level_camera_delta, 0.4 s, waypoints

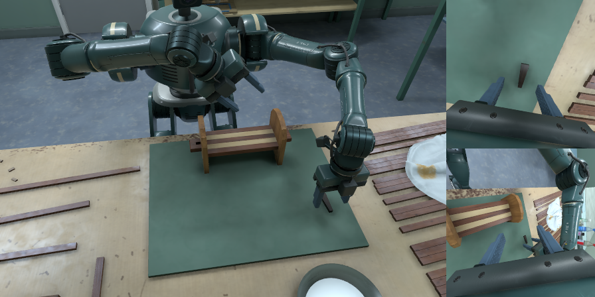R 55 475 631, 62 75 23, 75 -65 11, 66. L 273 691 490, 0 100 0, 98 0 19, 66. Base. Camera 735, 0 72 70, 100 0 0

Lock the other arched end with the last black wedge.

R500500500500500500500 L501506500500500499460
